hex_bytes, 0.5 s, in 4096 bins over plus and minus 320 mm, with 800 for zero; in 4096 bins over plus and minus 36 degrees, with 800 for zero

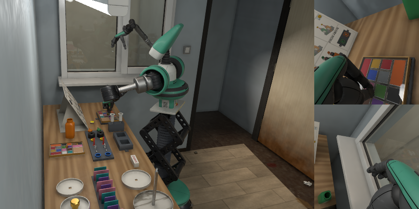R -279 411 2284, 0 100 0, -94 0 34, 96, tips 15 -12 123, 21 106 124, 4 106 125, -12 107 121, -28 104 102. L -309 877 2027, -3 100 1, 89 3 -46, 0, tips 15 -40 125, 17 -50 125, 6 -44 72, -9 -40 63, -21 -39 57. Base. Camera 933, 3 36 93, 100 -9 0

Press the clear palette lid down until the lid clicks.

800800800800800800000800800800800800800800800800800800800800800800814801844800800800FFF7FC8148077FF7EE80A7FF80080C7FA80180F7FE80080B800800800
